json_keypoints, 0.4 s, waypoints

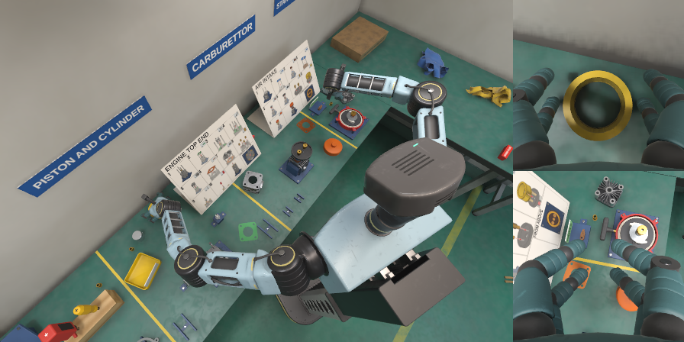R 606 -374 259, 29 -50 -82, -85 -52 1, 26, tips 19 -21 131, 19 21 131, -19 21 131, -19 -21 131. L 599 550 37, 54 35 -76, 55 -84 0, 94, tips 18 55 131, 19 -55 131, -19 -55 131, -19 55 131. Base. Camera 56 337 1144, 38 -22 -90, -49 -87 0
{"right": {"points": [570.9, -313.9, 357.4, 625.7, -361.7, 259.2, 586.5, -385.5, 259.6], "thumb": [19.0, -21.2, 130.6], "index": [18.6, 20.9, 131.2], "middle": [-18.6, 21.2, 131.1], "ring": [-18.6, -20.7, 131.0]}, "left": {"points": [534.0, 507.0, 128.7, 629.8, 501.9, 36.9, 567.7, 597.2, 37.3], "thumb": [18.2, 55.3, 131.3], "index": [18.6, -54.6, 131.1], "middle": [-18.6, -54.8, 131.2], "ring": [-18.6, 54.9, 131.0]}, "base": [0.0, 0.0, 0.000]}

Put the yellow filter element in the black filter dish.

{"right": {"points": [570.8, -314.0, 357.4, 625.7, -361.6, 259.2, 586.4, -385.5, 259.6], "thumb": [19.0, -21.3, 130.6], "index": [18.6, 20.8, 131.3], "middle": [-18.6, 21.3, 131.0], "ring": [-18.6, -20.8, 130.9]}, "left": {"points": [533.8, 506.3, 127.4, 624.9, 508.5, 35.7, 572.3, 589.3, 35.9], "thumb": [18.1, 47.3, 131.3], "index": [18.6, -47.7, 131.1], "middle": [-18.6, -48.3, 131.2], "ring": [-18.6, 47.9, 131.1]}}
